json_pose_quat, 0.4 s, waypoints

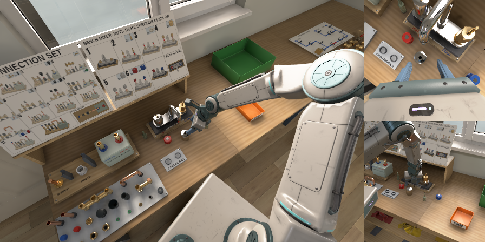R 313 432 98, -18 36 -91, 90 44 -1, 66. Base. Head 41 58. Camera -24 195 798, 40 35 -85, 66 -75 0
{"arm": {"position": [0.313, 0.432, 0.098], "rotation": [0.178, -0.518, -0.830, -0.106], "gripper": 0.066}, "base": [0.000, 0.000, 0.000], "head": [0.718, 1.012]}

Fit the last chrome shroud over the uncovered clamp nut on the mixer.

{"arm": {"position": [0.300, 0.427, 0.075], "rotation": [0.189, -0.496, -0.840, -0.113]}, "head": [0.716, 1.011]}
